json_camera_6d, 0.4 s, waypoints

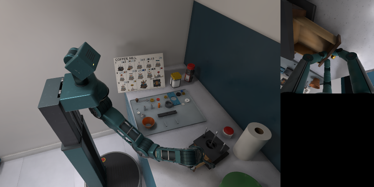R 277 373 944, 1 53 85, -90 38 -22, 17, tips 0 -9 153, 18 11 153, -18 10 152. Base. Camera 991, -4 -73 -68
{"arm": {"position": [0.277, 0.373, 0.944], "rotation": [0.439, 0.760, -0.479, -0.898, 0.378, -0.224], "gripper": 0.017, "thumb": [0.000, -0.009, 0.153], "index": [0.018, 0.011, 0.153], "middle": [-0.018, 0.010, 0.152]}, "base": [0.000, 0.000, 0.000]}

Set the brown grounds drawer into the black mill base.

{"arm": {"position": [0.285, 0.372, 0.946], "rotation": [0.458, 0.753, -0.472, -0.889, 0.400, -0.224], "gripper": 0.003, "thumb": [0.000, 0.010, 0.142], "index": [0.010, 0.006, 0.150], "middle": [-0.010, 0.005, 0.148]}, "base": [0.000, 0.000, 0.000]}
